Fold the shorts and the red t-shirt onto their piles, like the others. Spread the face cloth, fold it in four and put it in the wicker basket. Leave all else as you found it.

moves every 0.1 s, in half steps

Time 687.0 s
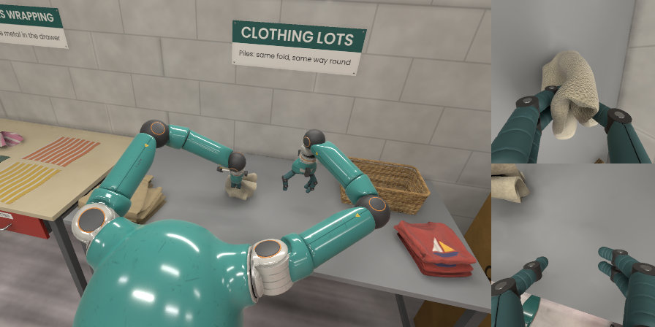C531 R557662477491598518599507512072t500455646i512544647m488544646e592628402 L500681510505577564518437575003t500510645i512490647m488490647e431603462

L493528466511504494500
L493528468509502495500
L493526468507502494500e503496497
L491526467507502494500
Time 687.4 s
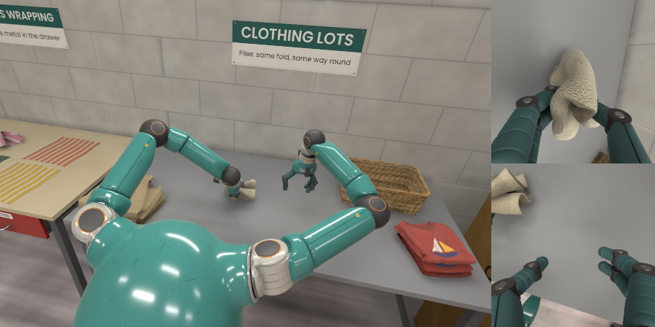C531 R557662477491598518599507512072t500455646i512544647m488544646e592627402 L499687503510572569517431570003t500510646i512490647m488490646e431603461

L492524465506502496500
L492524465506502496500
L492522465506502496500
L490522465503502497500
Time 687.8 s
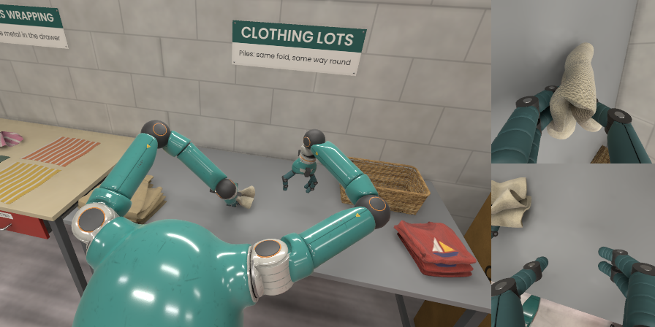C531 R557662477491598518599507512072t500455646i512544647m488544646e592627402 L497692495513569572516427567003t500510646i512490647m488490646e432604462

L490520465502502496500
L492518464502504496500e507504499
L492516464e511500496
L491512467501502498500e508500497
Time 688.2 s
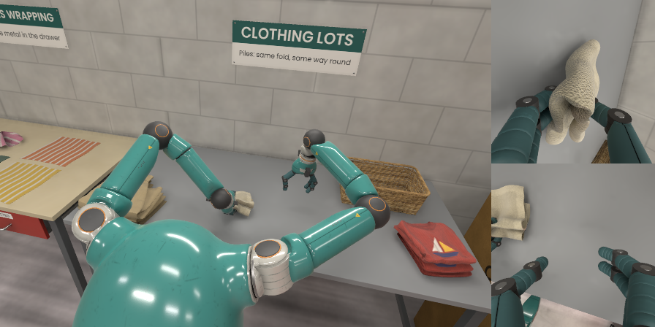C531 R557662477491598518599507512072t500455646i512544647m488544646e592628402 L495695487516568572516426566003t500510646i512490647m488490646e433605462

L493508473
L494508480
L496506485
L498502490501500498500
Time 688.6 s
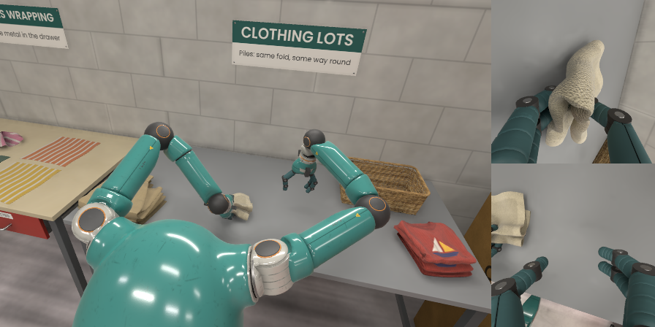C531 R557662477491598518599507512072t500455646i512544647m488544646e592627402 L494697483517567572516426565003t500510646i512490647m488490646e434605462

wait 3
Lt500476487i500518492m500518492
Lt500492495i500504497m500504497
Lt500512499i500488500m500488500
Lt500518500i500483500m500482500
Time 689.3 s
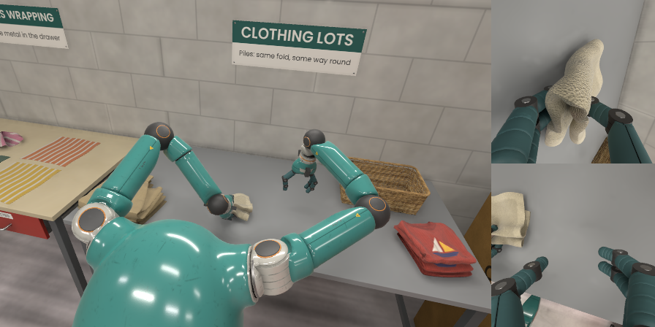C531 R557662477491598518599507512072t500455646i512544647m488544646e592627402 L494697483517567572515426565008t500512645i512487646m488488646e434605462

Lt500520500i500482500m500481500
Li500488500m500488500
Lt500504500i500496500m500496500
hold
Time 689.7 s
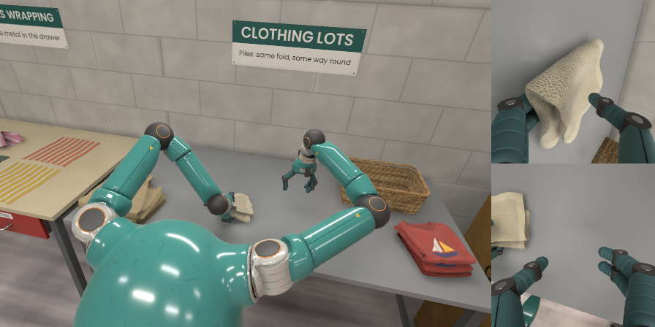C531 R557662477491598518599507512072t500455646i512544647m488544646e592627402 L494697483517567572515426565042t500530645i512471647m488471646e434605462

hold
Li500501500
L499496497
L498488490
L495482478
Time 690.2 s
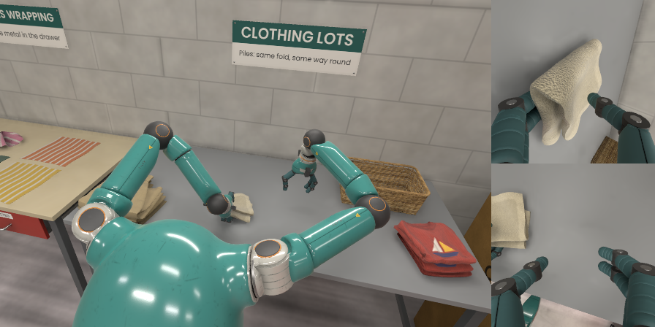C531 R557662477491598518599507512072t500455646i512544647m488544646e592627402 L493695481517567572515426565040t500529645i512472647m488472646e434604461

L492482464
L489482456499500502500e507478485
L489482457497500503500e502474486
L489472466490500502500e483470488
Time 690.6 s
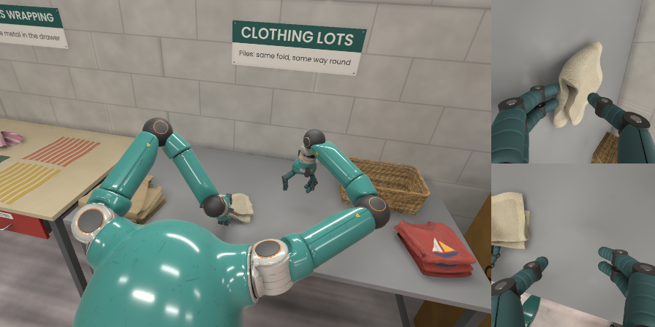C531 R557662477490598518599507512072t500455646i512544647m488544646e592628402 L491691472517569571517427567040t500529645i512472647m488472646e434600459

L487460474480500504500e452468498
L484454482473500505500e433478507
L482456492473500505500e430486510
L480460500475500506500
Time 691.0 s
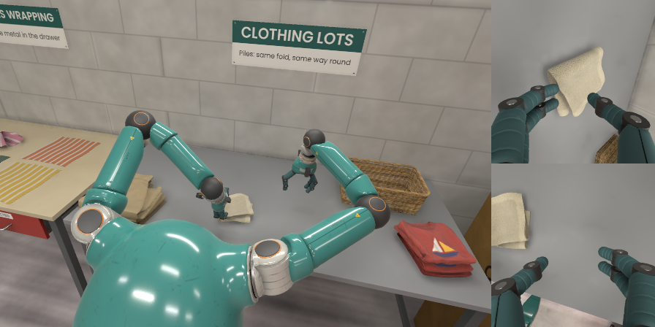C531 R557662477490598518599507512072t500455646i512544647m488544646e592627402 L487682469514581557519441579040t500529645i512472647m488472646e422595459

L477466503478500505500
L472470505482500505500
L465472508483500503500
L462472511483500503500
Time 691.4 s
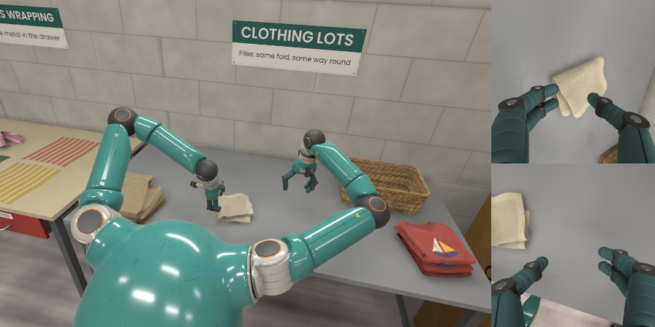C531 R557662477490598518599507512072t500455646i512544647m488544646e592628402 L480675470511589545521454586040t500529645i512472647m488472646e409593459

L457476511482500505500
L452478513482500505500
L449482516482498505500
L448486518485498504500
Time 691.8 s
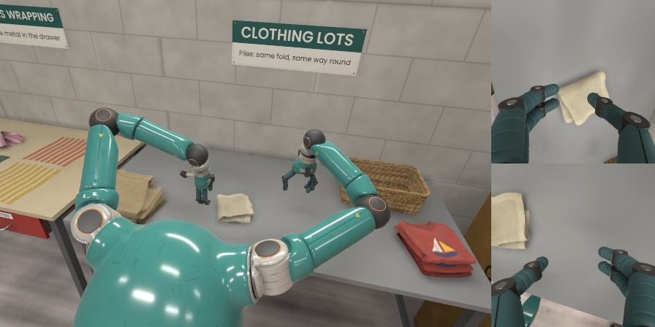C531 R557662477490598518599507512072t500455646i512544647m488544646e592628402 L469670473508594533522466592040t500529645i512472647m488472646e395594459

L452490518488500503500e451506491
L462494516489500504500
L473496512492500503500
L481498507495500502500
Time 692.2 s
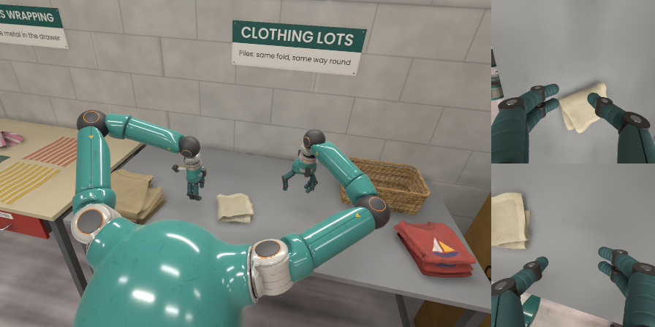C531 R557662477490598518599507512072t500455646i512544647m488544646e592628402 L462669475506596526523474594040t500529645i512472647m488472646e386595457

L491500505
hold
hold
hold
R487500509499500502500t500491500i500509500m500508500 L509500500502500496500t500492500i500509500m500508500
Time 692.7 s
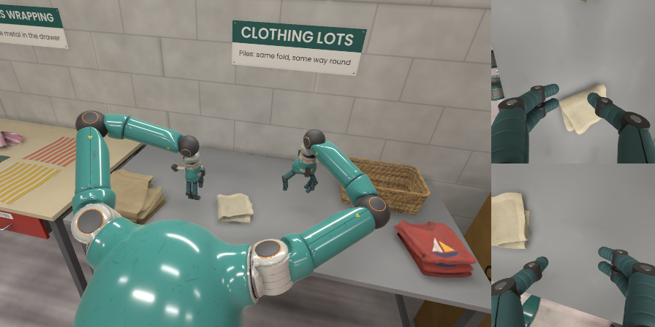C531 R557662477490598518599508512072t500455646i512544647m488544646e592628402 L461669476506597525523474594040t500529645i512472647m488472646e385596457

R470502522498502505500t500488500i500512500m500511500 L519500502502502495500t500488500i500512500m500512500
R455506532494504508500 L529502504502504490500t500488500i500512500m500512500
R444508540493506510500 L537504506504504486500t500492500m500508500
R440510541494508513500 L539506507505502485500t500493497i500506498m500505498
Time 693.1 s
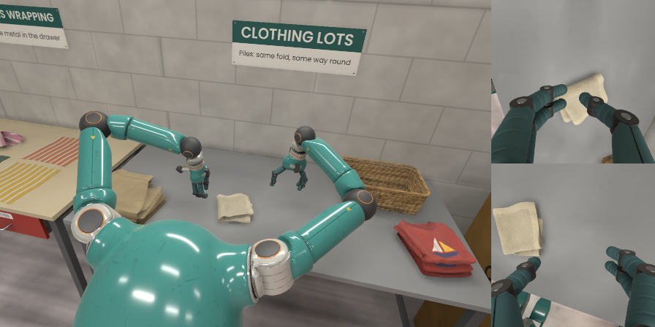C531 R546663484484598514599515508094t500444646i512555647m488555646e587629411 L468670477515595528523470593016t500517645i512484647m488484647e387597459

R441512539496508514500 L539508507507502485500t500497500i500503500m500503500
R444516536494506513500 L539510507507504485500t500495499i500504499m500504499
R447520535494506513500 L539512507505504485500t500488496i500510497m500509497e510506507
R449522534494506513500 L537514510505504485500t500500501i500501500m500500501e512506508
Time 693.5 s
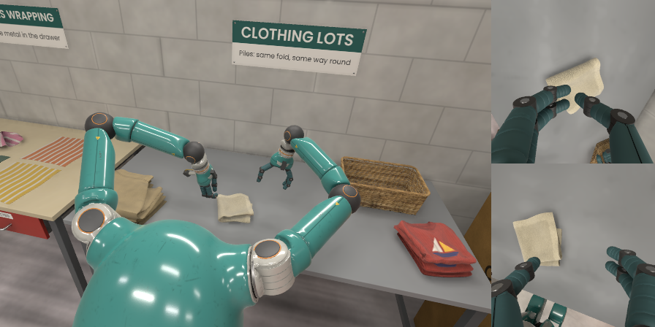C531 R533667492475596511597525502094t500443646i512555647m488555646e580632421 L477672478526592531521464591001t500508643i512491645m488490645e390598460

R451524530494506513500 L535514509507504485500t500494497i500506498m500505498
R452526529494508513500 L535516509507504485500t500506503i500496502m500498502
R455528526494508513500 L537518510505504485500m500499501
R456528524496506514500 L536520512505504485500
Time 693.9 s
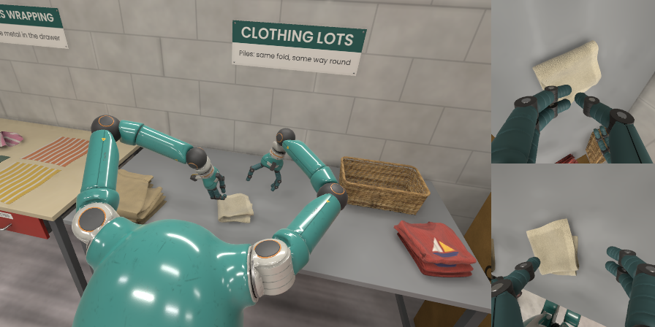C531 R523672498466594508594534495095t500443646i512555647m488555646e573636428 L486676481537587534519457588006t500512645i512489646m488489646e393601463

R458528520496506514500 L536520512507504485500
R459530517494506513500 L536520512507504485500
R462530516495506511500 L536522512505504485500
R463532514496506509500 L535526514503502488500e520524514
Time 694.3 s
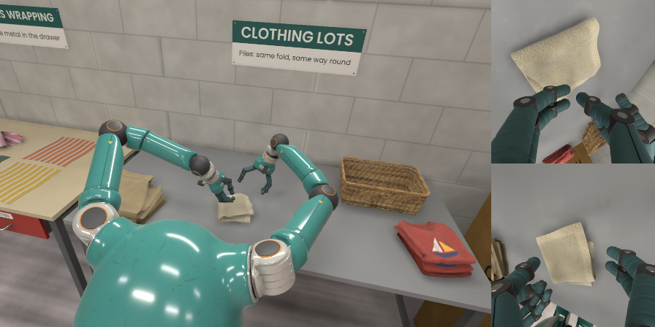C531 R514679502458591506590542490095t500443646i512555647m488555646e569641432 L494680484547581536517452586007t500513645i512488646m488489646e396607466

R466536511497504507500 L535528516503502493500e527520512
R467540509 L535536516e535526514
R470542508 L535544516501500498500e537530515
R475544506 L530546516e535534514
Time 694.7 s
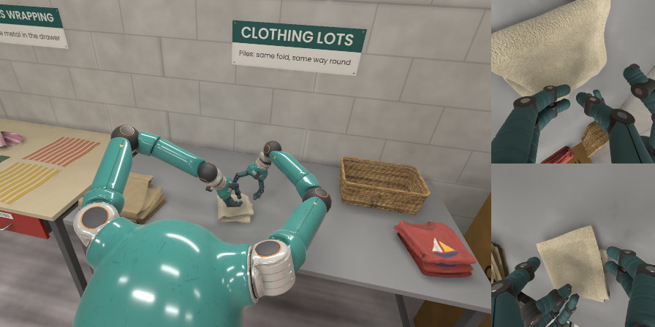C531 R507688504456590505589544488095t500443646i512555647m488555646e565646434 L502689487549579536516451586008t500513645i512488646m488489646e403613469

R480538504 L526538514e528528511
R486530502 L519530511e521522507
R490520502 L512522508e515516505
R496512500 L506512505
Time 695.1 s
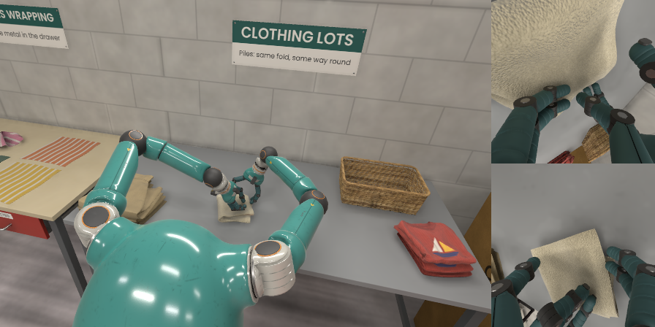C531 R504693505456590505589544488095t500443646i512555647m488555646e563650435 L505695489549579536516451586008t500513645i512488646m488489646e408618471

hold
hold
Rm500501500
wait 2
R498502499
L500502500
hold
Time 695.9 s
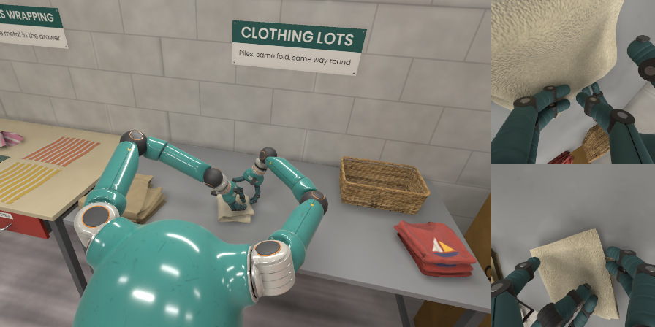C531 R504694505456590505589544488095t500443646i512555647m488555646e563650435 L506695490549579537516451586008t500513645i512488646m488489646e409618471

R499502502
Rm500501501 L502502501
hold
hold
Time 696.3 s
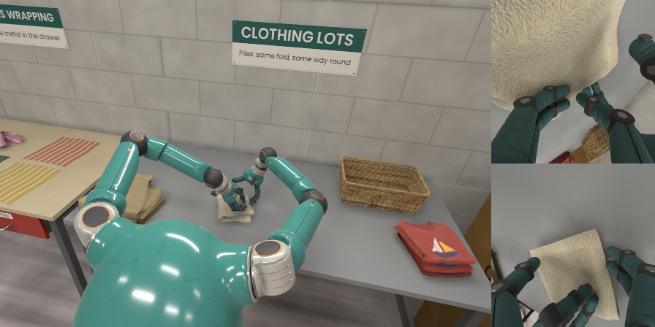C531 R504694505456590505589544488095t500443646i512555647m488556647e562650435 L506695490549579537516451586008t500513645i512488646m488489646e409618471

R498502499
hold
R500502500 L502502501
hold
Rm500500499
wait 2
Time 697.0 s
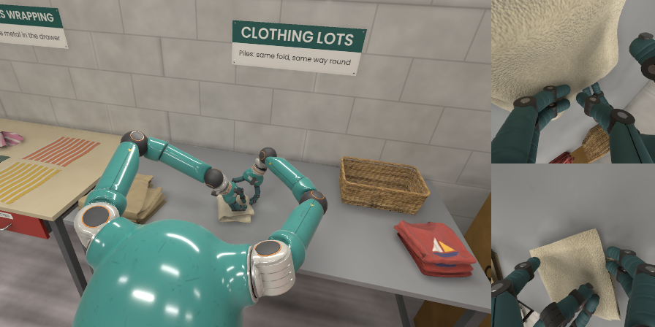C531 R504694505456590505589544488095t500443646i512555647m488556646e562650435 L506696490549579537516451586008t500513645i512488646m488489646e409619471

L500500500
L499500497
L500500496
L501502494
L500502491
